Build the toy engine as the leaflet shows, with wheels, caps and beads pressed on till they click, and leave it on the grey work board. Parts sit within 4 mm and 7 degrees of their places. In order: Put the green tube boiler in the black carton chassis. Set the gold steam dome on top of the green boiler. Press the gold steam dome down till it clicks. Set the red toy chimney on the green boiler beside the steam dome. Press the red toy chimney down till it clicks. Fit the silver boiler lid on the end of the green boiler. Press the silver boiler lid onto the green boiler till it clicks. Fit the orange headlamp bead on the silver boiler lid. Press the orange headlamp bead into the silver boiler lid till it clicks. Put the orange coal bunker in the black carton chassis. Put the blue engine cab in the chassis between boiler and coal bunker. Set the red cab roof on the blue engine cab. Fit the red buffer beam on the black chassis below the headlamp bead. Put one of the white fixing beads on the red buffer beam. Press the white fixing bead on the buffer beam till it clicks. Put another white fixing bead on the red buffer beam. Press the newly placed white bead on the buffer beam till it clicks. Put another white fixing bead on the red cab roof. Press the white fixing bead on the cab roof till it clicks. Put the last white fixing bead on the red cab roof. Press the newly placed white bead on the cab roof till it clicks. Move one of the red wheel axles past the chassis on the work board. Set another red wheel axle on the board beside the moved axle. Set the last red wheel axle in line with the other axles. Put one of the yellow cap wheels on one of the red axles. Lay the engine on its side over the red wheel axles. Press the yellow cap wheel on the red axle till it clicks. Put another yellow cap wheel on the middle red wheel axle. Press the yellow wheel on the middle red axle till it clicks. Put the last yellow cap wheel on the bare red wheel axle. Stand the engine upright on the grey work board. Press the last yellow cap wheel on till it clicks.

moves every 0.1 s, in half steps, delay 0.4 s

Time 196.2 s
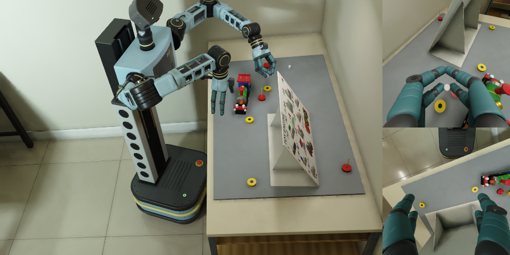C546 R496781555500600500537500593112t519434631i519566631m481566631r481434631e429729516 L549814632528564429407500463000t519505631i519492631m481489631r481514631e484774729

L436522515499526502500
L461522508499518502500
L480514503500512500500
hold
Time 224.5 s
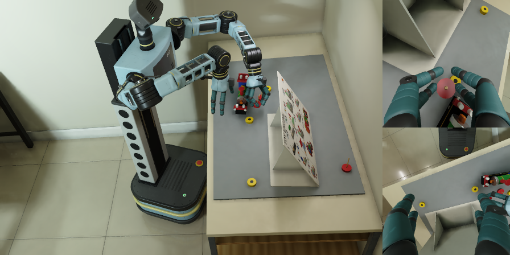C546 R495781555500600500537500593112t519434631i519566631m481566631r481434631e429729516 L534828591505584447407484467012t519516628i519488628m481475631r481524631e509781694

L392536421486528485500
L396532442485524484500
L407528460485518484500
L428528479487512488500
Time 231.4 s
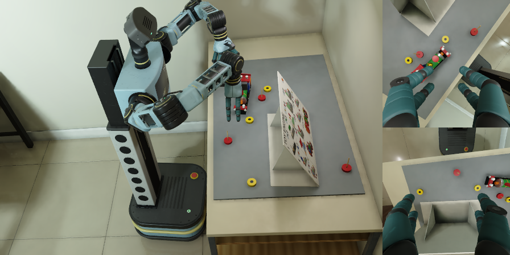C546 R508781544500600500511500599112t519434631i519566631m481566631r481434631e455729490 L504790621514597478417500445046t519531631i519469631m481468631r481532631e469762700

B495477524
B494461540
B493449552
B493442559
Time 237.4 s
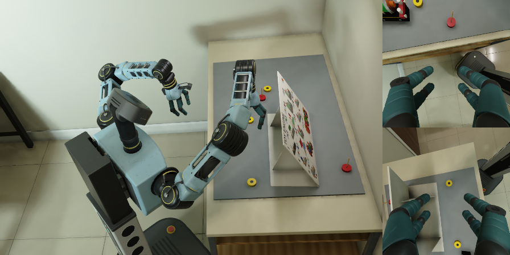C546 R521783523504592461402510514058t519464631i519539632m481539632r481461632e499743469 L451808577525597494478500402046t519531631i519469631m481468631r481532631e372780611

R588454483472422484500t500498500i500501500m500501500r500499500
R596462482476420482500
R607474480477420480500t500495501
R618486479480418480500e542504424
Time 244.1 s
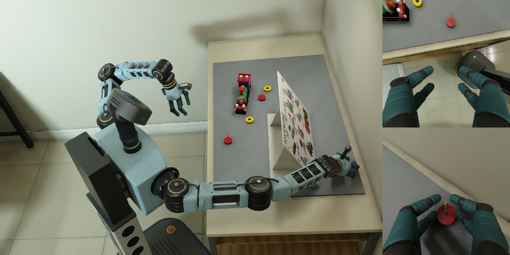C546 R618846512559564548563500423014t519483629i519514628m481525631r481476631e519795450 L451808577525597494478500402046t519531631i519469631m481468631r481532631e372780611

R473374520491484516500
R459360524491480518500
R446354525490478520500
R431358526491478518500
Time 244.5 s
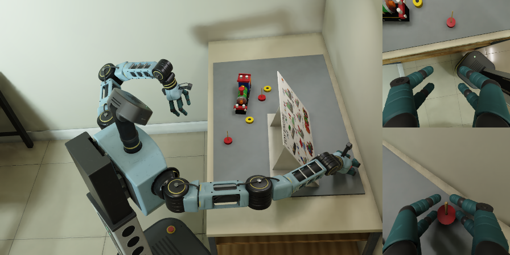C546 R618841512558565549564501423014t519483629i519514628m481525631r481476631e519792449 L451808577525597494478500402046t519531631i519469631m481468631r481532631e372780611

R419364524492478517500
R409374522494478515500e488432486
R402382521493476512500
R392394521494476511500
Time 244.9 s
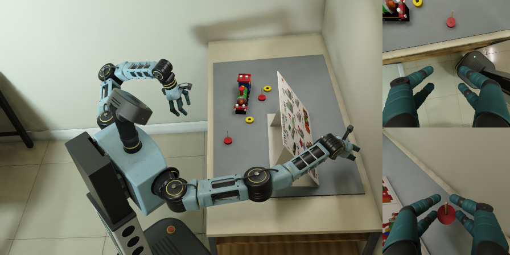C546 R613820516547572550571503430014t519483629i519514628m481525631r481476631e519782452 L451808577525597494478500402046t519531631i519469631m481468631r481532631e372780611

R383404522497476508500
R374412521500476507500
R366420522501476506500
R358430523501474506500
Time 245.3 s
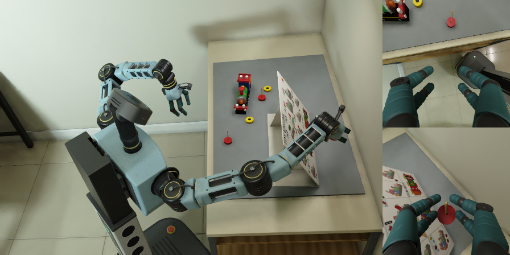C546 R599799520534578552579506438014t519483629i519514628m481525631r481476631e517771449 L451808577525597494478500402046t519531631i519469631m481468631r481532631e372780611

R352442524502474504500
R348454526503474502500
R346466525504474501500e485492456
R347482528506472499500e486494462
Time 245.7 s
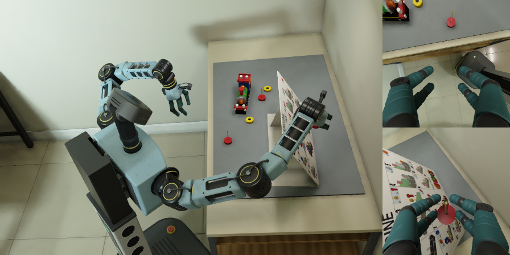C546 R580784523525580555586508449014t519483629i519514628m481525631r481476631e515764441 L451808577525597494478500402046t519531631i519469631m481468631r481532631e372780611

R348494529508472499500
R349510532508472499500
R349524532508472499500
R353544532510470497500
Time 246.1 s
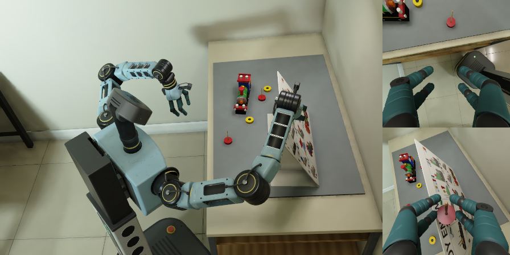C546 R556776527517579559592509461014t519483629i519513628m481525631r481476631e512762433 L451808577525597494478500402046t519531631i519469631m481468631r481532631e372780611

R356560532512470497500
R366578532512470497500e504522485
R377592530512470497500e504520491
R390608527512472497500
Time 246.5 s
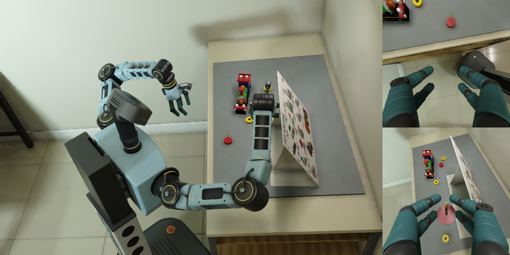C546 R532776532509576564597509476014t519483629i519513628m481525631r481476631e510763428 L451808577525597494478500402046t519531631i519469631m481468631r481532631e372781611

R405620524512474497500
R420630520511474496500
R432636517510474497500
R443638512510476497500
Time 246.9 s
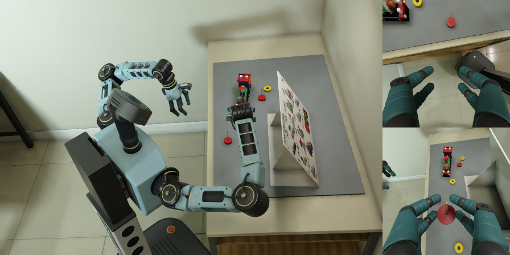C546 R510787538501572569599507492014t519483629i519513628m481525631r481476631e511766425 L451808577525597494478500402046t519531631i519469631m481468631r481532631e372780611

R454636508508478496500e516540519
R466624505507482498500
R477608500505486496500
R484592498504488498500
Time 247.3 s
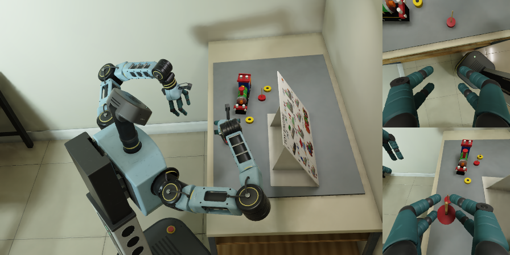C546 R496807542493568573600504506014t519483629i519513628m481525631r481476631e513771426 L451808577525597494478500402046t519531631i519469631m481468631r481532631e372780611

R490578497502490497500
R492560497501492498500
R494544498
hold
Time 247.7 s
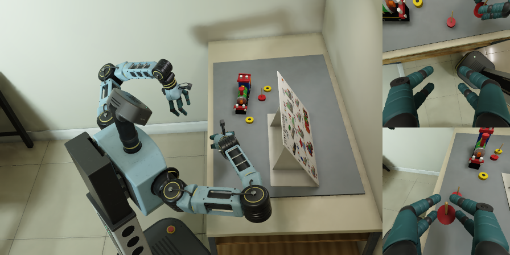C546 R490828543486565575599501517014t519483629i519513628m481525631r481476631e515778429 L451808577525597494478500402046t519531631i519469631m481468631r481532631e372780611

hold
R498504499
hold
hold
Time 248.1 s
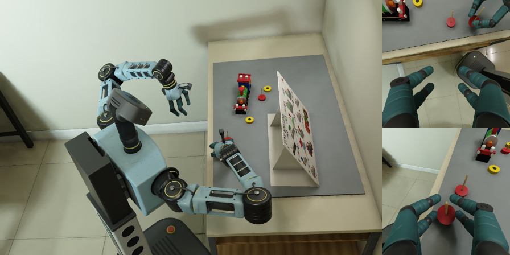C546 R489839543483564575598500522014t519483629i519513628m481525631r481476631e516783431 L451808577525597494478500402046t519531631i519469631m481468631r481532631e372780611

hold
hold
hold
hold
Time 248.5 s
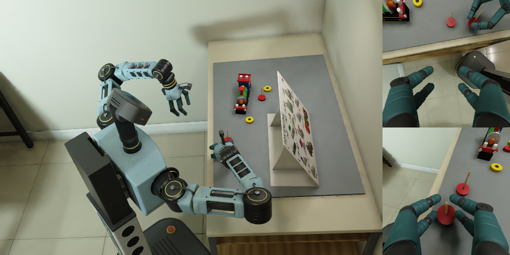C546 R489841543483564575598500522014t519483629i519513628m481525631r481476631e516783431 L451808577525597494478500402046t519531631i519469631m481468631r481532631e372780611

hold
hold
R501500498
hold
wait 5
